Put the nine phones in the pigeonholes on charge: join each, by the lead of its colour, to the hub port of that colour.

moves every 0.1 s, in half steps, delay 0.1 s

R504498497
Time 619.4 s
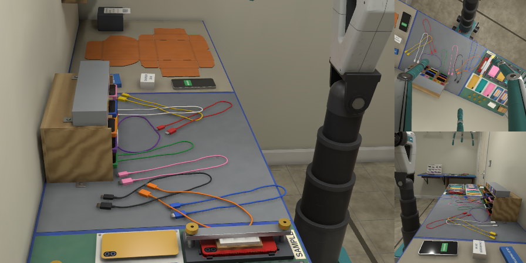C530 R509563506500600500510500400175t500404700i583548700m417548700e521508595

R504492497e486516498
R504480497e469532492
R504462497e456540486
R502444498e454534478
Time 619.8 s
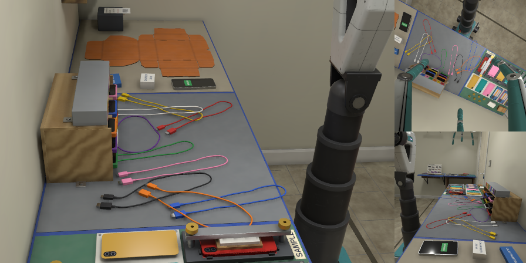C530 R509561506500600500510500401175t500404700i583548700m417548700e518511595

R502434498e462520477
R504434497e471506478
R504436497e477496479
R504438497e479492481
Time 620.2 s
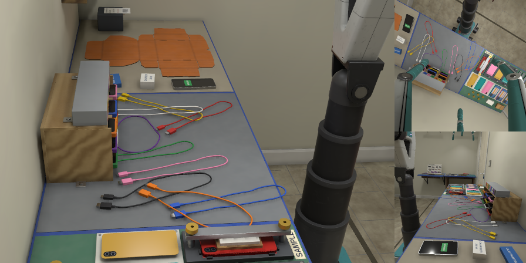C530 R509551506500600500510499401175t500404700i583548700m417548700e513512591

R502446498e479494483
R502462498e482502485
Re486508490
R504492497
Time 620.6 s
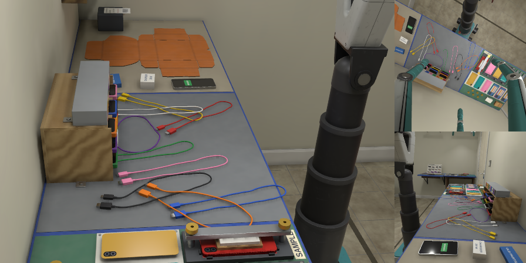C530 R509545506500600500510500401175t500404700i583548700m417548700e511511589

hold
hold
hold
hold
hold
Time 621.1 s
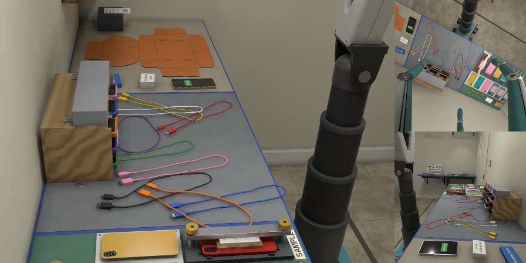C530 R509545506500600500510500400175t500404700i583548700m417548700e510512588

B496501505
B486504518
B472508535
B460512551
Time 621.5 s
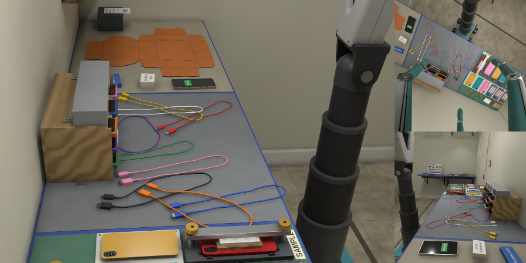C530 R515545502501600499515499401175t500404700i583548700m417548700e514512583

B450514562
B444515570
B441515573
B443514572
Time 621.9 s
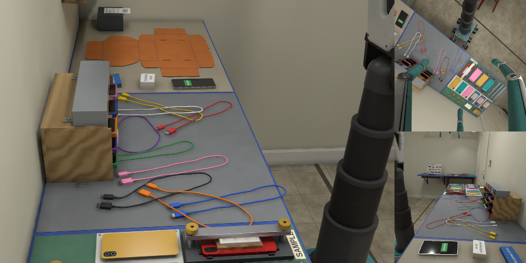C530 R546545482500600500531500405175t500404700i583548700m417548700e527512566

B447512566
B456511556
B467509542
B480506526
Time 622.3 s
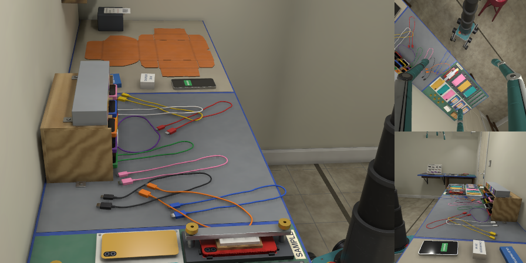C530 R581545470500600500547500412175t500404700i583548700m417548700e547512549

hold
hold
hold
hold
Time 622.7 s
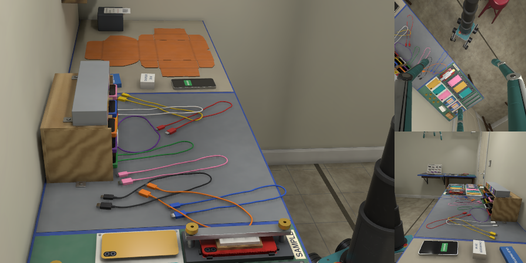C530 R585545469500600500549500413175t500404700i583548700m417548700e552512545

hold
hold
hold
hold
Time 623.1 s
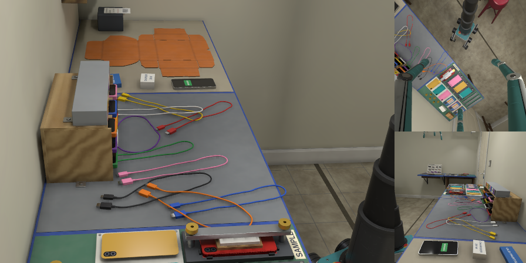C530 R585545469500600500549500413175t500404700i583548700m417548700e552512545

hold
hold
hold
R500500500
R488506500498498500500
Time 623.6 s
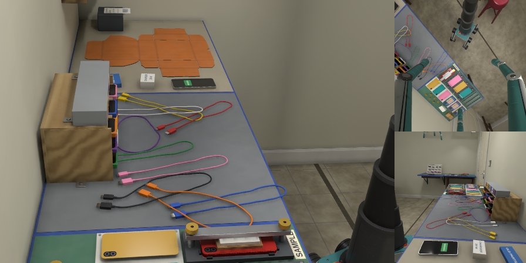C530 R585545469500600500549500413175t500404700i583548700m417548700e553512545

R466516501494494501500
R438530503492490501500
R408546505488486504500
R379564514487482506500e442578561
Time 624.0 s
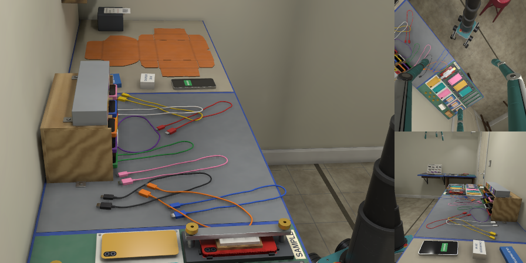C530 R578548469500600496553497415175t500404700i583548700m417548700e549517549

R356582523483478511500e435598580
R336602538484474514500e433612597
R322620556485470520500e436630614
R315636576490468526500e444636629
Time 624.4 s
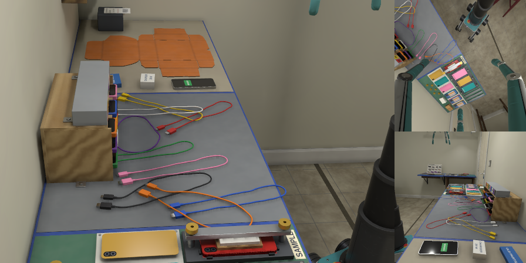C530 R554562473495599488563494423175t500404700i583548700m417548700e539532562

R314650598494464531500
R320660621501462536500e471642660
R333662644508458539500e487640674
R350662663514456542500e505636675
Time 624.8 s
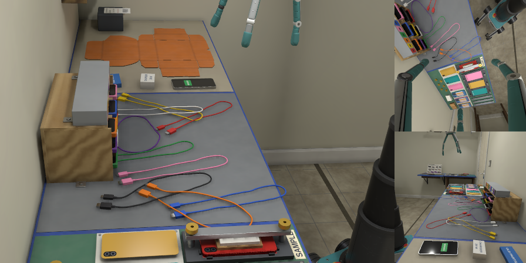C530 R525585489482597484577503437175t500404700i583548700m417548700e533553585

R371656679522452543500e521616685
R394644689531452544500e537602681
R417626692537450543500e548580677
R440608687542450540500e555562666
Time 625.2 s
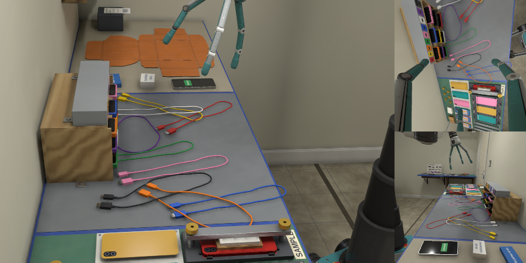C530 R505608517465593489587528459175t500404700i583548700m417548700e537570612

R459588676544452536500e559542653
R475570659543454532500e560530637
R486554639543458528500e556512619
R495538616538464523500e551504600
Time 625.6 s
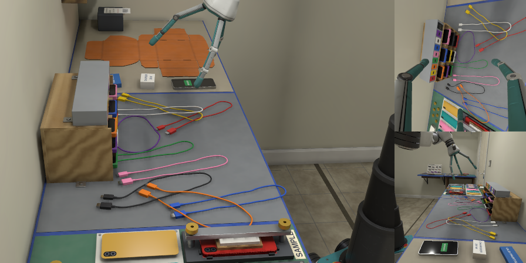C530 R499620543450587498586549489175t500404700i583548700m417548700e546575633

R501526593533470517500e542498581
R504516568524478513500e533496560
R504508544517486508500e522496541
R503502524511492504500
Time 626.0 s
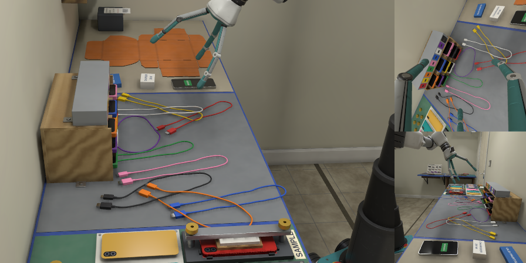C530 R498624556444583503582556509175t500404700i583548700m417548700e552575643

hold
hold
R504498499
hold
hold
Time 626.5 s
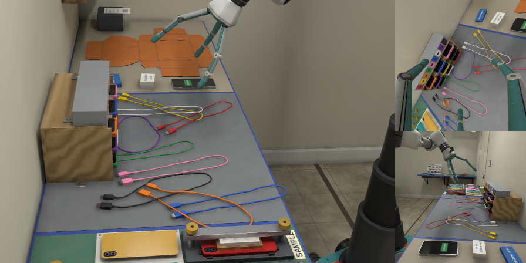C530 R498624558443582505582556511175t500404700i583548700m417548700e552575644

hold
hold
R506496497
hold
R506494497
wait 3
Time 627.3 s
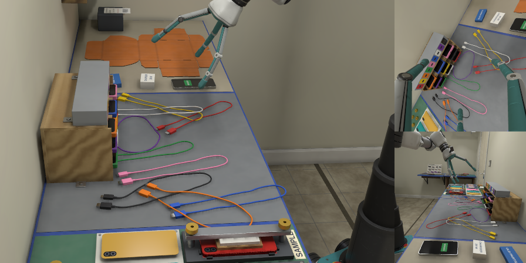C530 R499623558443582505582556511175t500404700i583548700m417548700e552575643

Rt500505500i496498500m504498500
Rt500509501i491495502m509495502
Rt500528506i476486506m524486506
Rt500528505i476486505m524486505
Rt500528504i475486504m525486504
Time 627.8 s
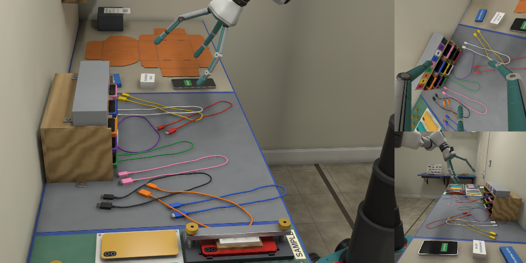C530 R499623558443582505582556511151t500418702i571541703m429541703e552575643

Rt500528501i475486501m525486501
Rt500528499i476486500m524486500
Rt500528497i476486498m524486498
Rt500527495i476486496m524486496
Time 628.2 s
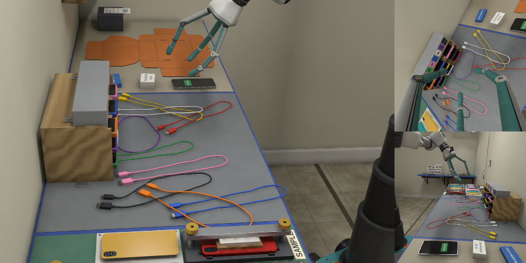C530 R499623558443582505582556511070t500460706i537521706m463521706e552575643

Rt500527494i479488495m521488495
Rt500526492i486492496m514492496
Rt500525490
Rt500524488i498499499m502499499
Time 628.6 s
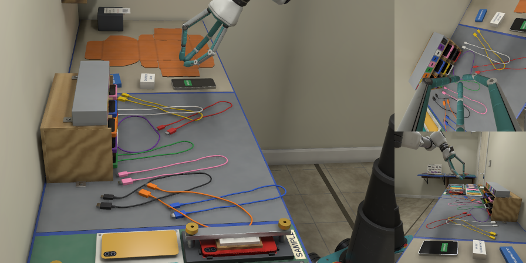C530 R499623558443582505582556511001t500500696i509506701m491506701e552575643

Rt500523487
R506500497t500522485
R511506492499496496500t500521484
R520518485499494492500t500519483
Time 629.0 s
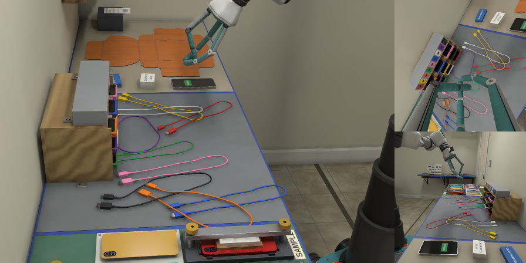C530 R499623557443582505582556511020t500532678i508505700m492505700e552575643

R533532475500488486500t500517483
R543546465499484482500t500511486
R556562455500478476500t500506491
R567574446500474470500
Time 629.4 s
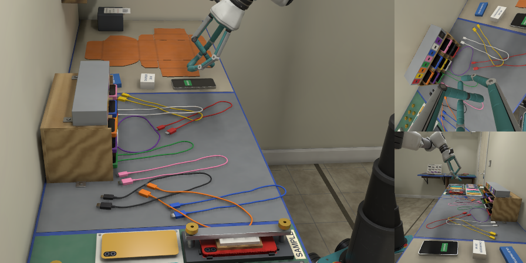C530 R502628555448585502584552515033t500552658i508505700m492505700e552576642

R572582441499472468500
R572584441499472466500
R569586443500476470500
R563586448498480474500
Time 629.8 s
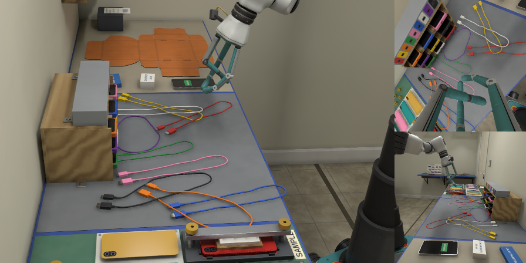C530 R513640546462592495588538527035t500554654i508505700m492505700e552581639

R558588453499484480500
R550586458500488486500
R545582465501490490500
R538570470499492492500
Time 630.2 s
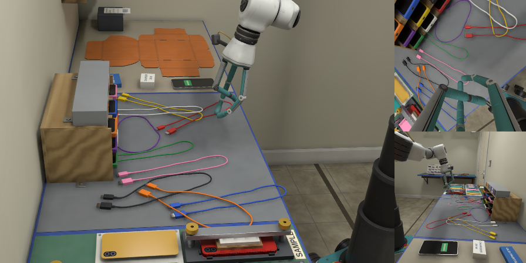C530 R522654538474596492590527535035t500554654i508505700m492505700e552586634

R531560477499494494500
R526546482
R518534485500498498500
R515524490500498498500
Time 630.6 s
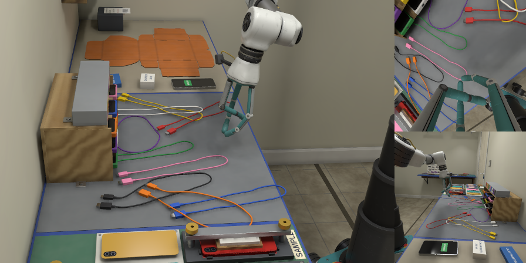C530 R527664534478597491589524538035t500554654i508505700m492505700e553591631

R511514492
R507508495
hold
hold
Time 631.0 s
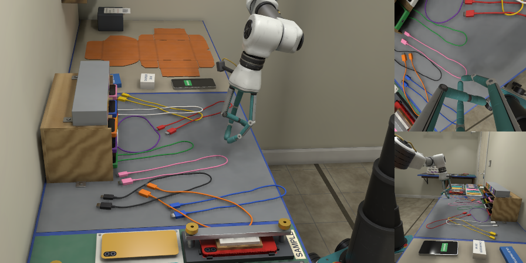C530 R529667533479597491589523539035t500554654i508505700m492505700e554593630

hold
hold
R498506498
R491518495498500502500
R485532492499500504500
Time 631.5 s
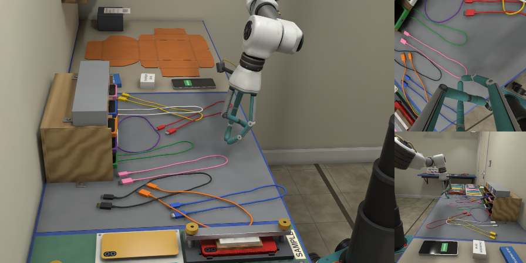C530 R528668533479597491589523539035t500554654i508505700m492505700e554593630

R480542489
R480546489499500504500
R484548490499500504500
R489544494
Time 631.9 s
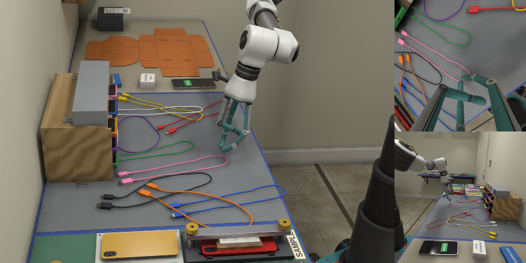C530 R525675531477597490589525539035t500554654i508505700m492505700e555596628

R495540497
R498530498
R502522500
R512514502500500500500
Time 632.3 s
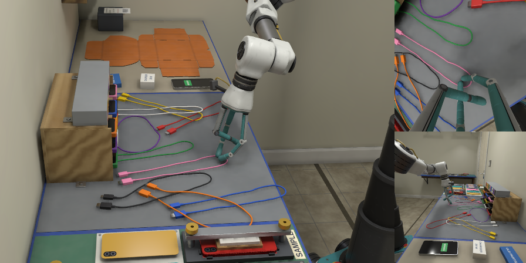C530 R524681531476597490588526539035t500554654i508505700m492505700e556598627

R523506507502502498500
R540502510503508493500
R557498514504514489500
R573498514504520487500
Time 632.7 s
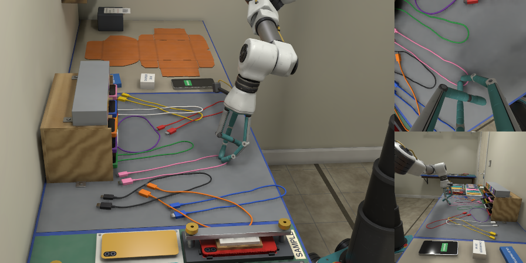C530 R527682532477597491590524537033t500554654i507504699m493504699e556599627

R585498514506524485500m499501500
R597498512506528483500i501502500m499502500
R600498510505530481500i501503500m499501500
R593498502505534481500
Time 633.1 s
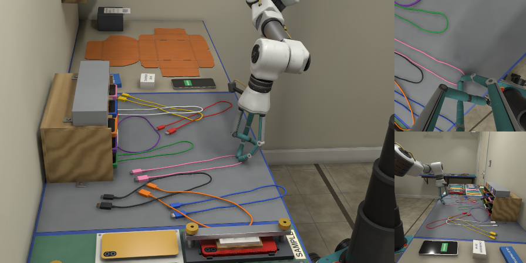C530 R541682534485599496596515524034t500554654i507504699m493504699e558602627

R584498494504540483500i502503501
R575500487504542483500i501501501
R570502482502544484500i501500501
R568512480501540482500i500499501
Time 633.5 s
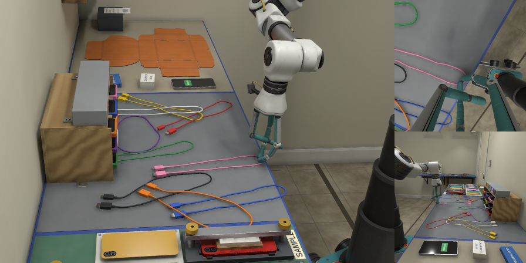C530 R553682533493600499599507507035t500554654i508505699m492504699e560605625

R566522480499534482500
R572532479499530480500i500504502m500501501
R580538478499526480500i500512504m498505503
R593542472497524478500i501522506m499502501
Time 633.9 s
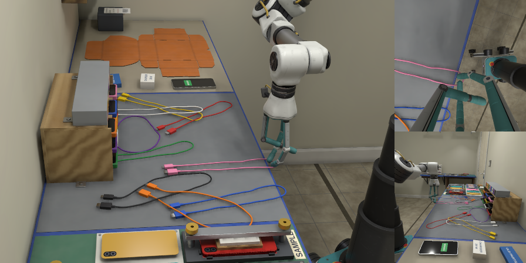C530 R563685531502600500599498489033t500554654i507501699m493504699e563609622

R593528470497522480500i500504500
R599524469495520482500i500496498m500499499
R601524469496516484500i501494498
R603524469496512486500
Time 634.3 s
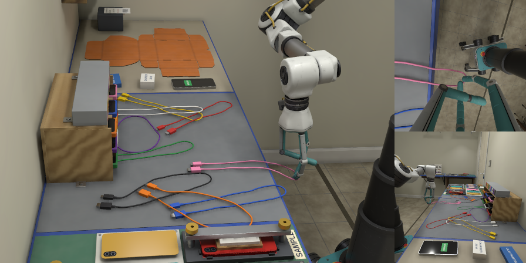C530 R579690525513599497596487476034t500554654i507506700m492504699e569617619

R599522471498510488500
R581516476
R560510481499504494500
R529496490
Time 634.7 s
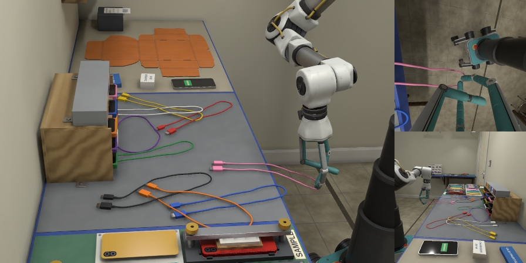C530 R591693522517598495595482473034t500554654i507505699m493504699e574621616

R502482500500502500500
R473460508501500504500
R452442515501500506500
R432426520501500508500
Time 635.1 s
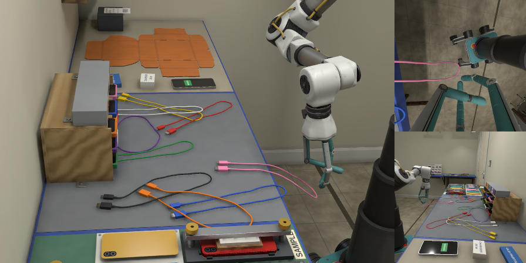C530 R591690521517598495594482472034t500554654i508505699m492504699e574621616

R420416522501500510500
R413416525504498512500
R407420526504494512500
R399436529502488514500
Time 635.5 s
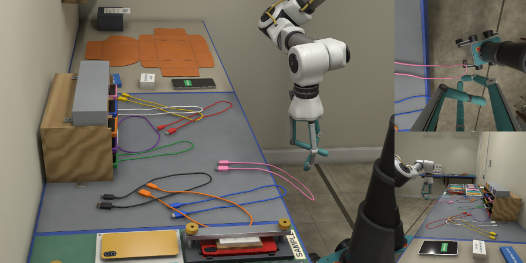C530 R579679525512599496595487472034t500554654i508505699m492504699e568616618

R393454532500480516500
R388472535501474520500
R386482537499470522500
R386486537499468522500
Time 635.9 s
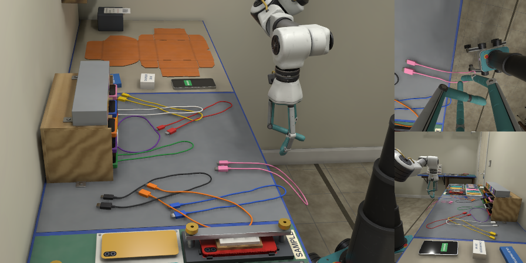C530 R560672531503600497599496484034t500554654i508505699m492504699e560606624

R384488537499466522500
R386488537499466522500
R384488537499466522500
R386488537499468522500
